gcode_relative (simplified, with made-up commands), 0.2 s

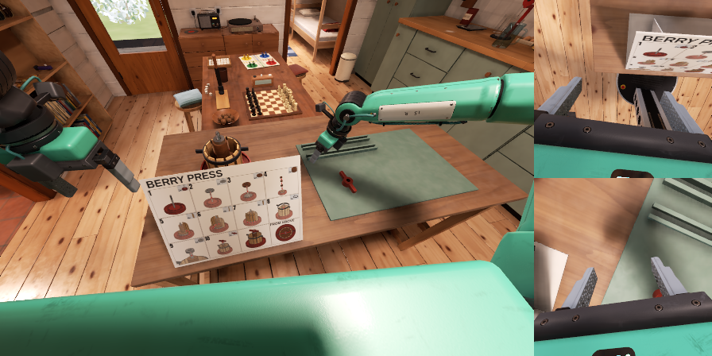R 595 -241 147, 17 14 -98, 65 -76 0, 76. L 349 299 336, 0 -1 -100, 1 -100 1, 110. Base. Camera 129 -5 617, 61 -5 -79, -8 -100 0

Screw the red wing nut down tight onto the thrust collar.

T1 G91 G1 X-12.6 Y-45.9 Z-20.7 A-2.8 B4.0 C-12.4 S76.3
